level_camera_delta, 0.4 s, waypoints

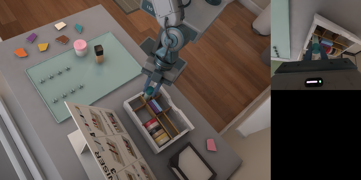R 141 616 318, -17 93 -33, 90 0 -44, 25. Camera 721, 13 88 46, 99 -14 0

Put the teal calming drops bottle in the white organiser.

R499511501500500500476
